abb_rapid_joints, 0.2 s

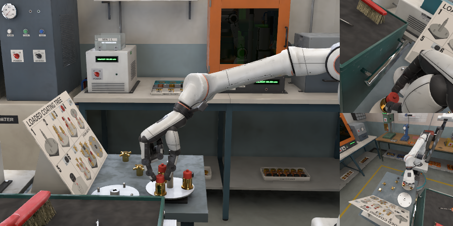R joints 12 10 98 20 53 -52, 670 -7 90, -4 21 -98, 98 20 0, 9, tips 22 45 176, 22 86 178, 9 64 90, -14 60 80, -31 60 72. Torso joints 383. Base. Camera 567 1136 588, 6 -96 -26, -100 -6 0
MoveAbsJ [12.2,10.5,97.9,20.0,52.7,-52.2], vmax, fine, tool0;
g_MoveTo 9.3;
Set_thumb [21.7,44.5,176.4];
Set_index [22.0,86.4,178.0];
Set_middle [9.3,63.8,89.5];
Set_ring [-13.9,60.4,79.8];
Set_little [-31.0,59.5,72.1];
Set_torso [382.6];
Set_base [0.0,0.0,0.0];

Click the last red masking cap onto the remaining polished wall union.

MoveAbsJ [12.2,10.5,98.5,20.7,51.8,-52.6], vmax, fine, tool0;
g_MoveTo 0.0;
Set_thumb [22.6,62.6,170.9];
Set_index [24.9,68.3,172.0];
Set_middle [9.1,63.3,90.1];
Set_ring [-14.1,60.7,79.6];
Set_little [-30.3,59.1,72.4];
Set_base [0.1,-0.2,0.0];
